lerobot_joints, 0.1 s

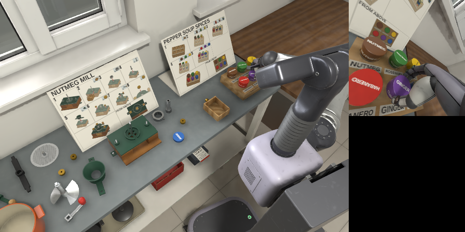R joints 108 64 52 88 63 47 -115, 576 -365 87, 0 0 -100, 91 -42 0, 48, tips 13 8 104, 21 68 105, 6 69 105, -9 35 47. Torso joints 694. Base. Camera -162 418 1019, 55 -25 -79, -41 -91 0
{"j1.pos": 107.7, "j2.pos": 63.5, "j3.pos": 52.5, "j4.pos": 87.6, "j5.pos": 63.3, "j6.pos": 46.7, "j7.pos": -115.4, "grip.pos": 59, "thumb_x.pos": 12.8, "thumb_y.pos": 8.3, "thumb_z.pos": 104.4, "index_x.pos": 21.4, "index_y.pos": 68.3, "index_z.pos": 105.2, "middle_x.pos": 5.5, "middle_y.pos": 69.0, "middle_z.pos": 105.0, "ring_x.pos": -8.5, "ring_y.pos": 35.3, "ring_z.pos": 46.9, "t1.pos": 693.6, "forward.pos": 0.0, "left.pos": 0.0, "turn_left.pos": 0.0}

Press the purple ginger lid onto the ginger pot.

{"j1.pos": 109.8, "j2.pos": 64.0, "j3.pos": 52.8, "j4.pos": 89.5, "j5.pos": 63.8, "j6.pos": 49.1, "j7.pos": -115.5, "grip.pos": 65, "thumb_x.pos": 12.8, "thumb_y.pos": 5.3, "thumb_z.pos": 104.4, "index_x.pos": 21.4, "index_y.pos": 72.3, "index_z.pos": 105.2, "middle_x.pos": 5.5, "middle_y.pos": 72.0, "middle_z.pos": 105.0, "ring_x.pos": -8.5, "ring_y.pos": 34.7, "ring_z.pos": 46.8, "t1.pos": 693.7, "forward.pos": 0.0, "left.pos": 0.0, "turn_left.pos": 0.0}
